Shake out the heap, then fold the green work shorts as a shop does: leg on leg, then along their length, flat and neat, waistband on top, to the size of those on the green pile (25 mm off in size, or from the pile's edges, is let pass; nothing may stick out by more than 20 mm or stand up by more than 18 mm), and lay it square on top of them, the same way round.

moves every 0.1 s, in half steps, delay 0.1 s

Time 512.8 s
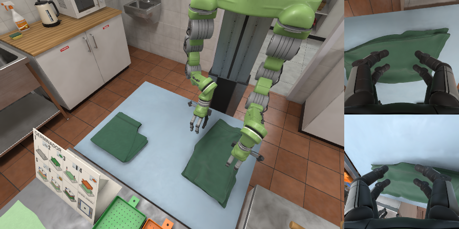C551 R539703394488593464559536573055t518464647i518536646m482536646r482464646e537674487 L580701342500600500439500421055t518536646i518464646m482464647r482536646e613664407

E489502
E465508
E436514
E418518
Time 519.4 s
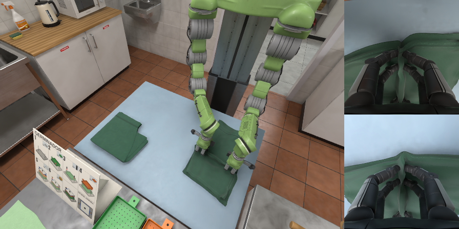C551 R547731373500600499560500580004t518491647i518511646m482510647r482490647e540673450 L583731345500600499439499421003t518507646i518487647m482489648r482509647e617676414

hold
R500504504
Rt500515492i500479490m500477488r500524487 L501502504t500485492i500522489m500524487r500476487
R500502504t500524486i500467480m500464478r500536477 L501500504t500476486i500534479m500537476r500464476
R500498504t500529482i500462474m500459471r500542470 L503498501t500473482i500539473m500542470r500459470
R500492504 L503490501t500473482
R500484504 L501482504i500539474
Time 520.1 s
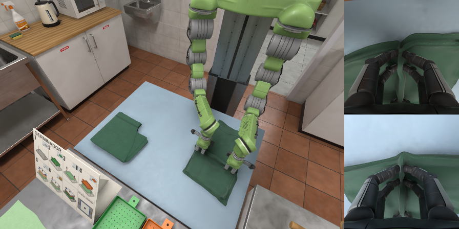C551 R547730373500600500560500580001t518492646i518509645m482509646r482491647e540673450 L583730345500600500439500421001t518506645i518488646m482490647r482508646e617676414

R500476504 L501474502
R500468504 L501468502
R499464503 L501464502
R499466503 L501464502
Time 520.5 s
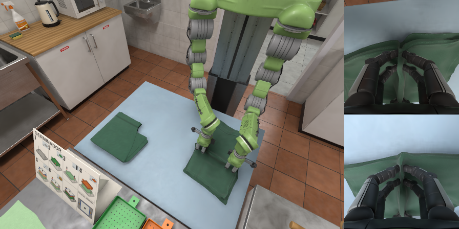C551 R547724373500600500560500580001t518492646i518509645m482509646r482491647e540671450 L583724345500600499439500421001t518506645i518488646m482490647r482508646e616674414

R498466501 L501466502
R500468500 L501468502
R499480503 L501480502
L501492502
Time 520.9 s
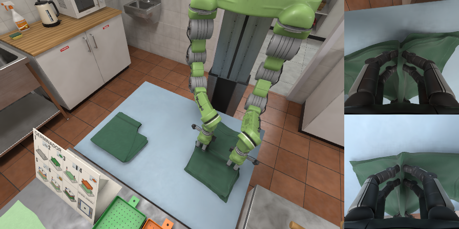C551 R547718373500600500560500580001t518492646i518509645m482509646r482491647e541669449 L583718345500600500439500421001t518506645i518488646m482490647r482508646e616673413

hold
hold
hold
R501478502495500504500 L501478502495500504500
R501456504492500507500 L501456502492500507500
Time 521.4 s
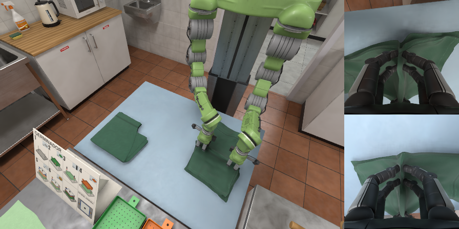C551 R547717373499600499560502580001t518492646i518509645m482509646r482491647e541669449 L583717345499600499439498421001t518506645i518488646m482490647r482508646e616672414

R501446504490500508500 L501446504490500508500
R500448506490500508500 L502446506490500508500
R500448504490500508500 L501448504490500508500
R499450503490500508500 L501448502488500507500
